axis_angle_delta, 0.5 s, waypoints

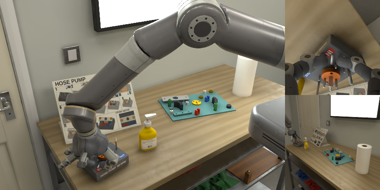R 419 547 884, 19 -15 -97, 61 79 0, 15, tips 0 -20 158, 30 124 158, 0 17 160, -30 123 159. Base. Camera -308 716 1535, 80 -38 -46, -44 -90 -1

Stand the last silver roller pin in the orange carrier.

position: 0.0 0.0 -0.6; rotation: 0.87 -0.43 0.26 0.2; gripper: 1.2; thumb: 0.0 0.3 0.0; index: 0.0 0.1 -0.1; middle: 0.0 -0.2 0.0; ring: 0.0 0.2 -0.2
base: 0.0 0.0 0.0
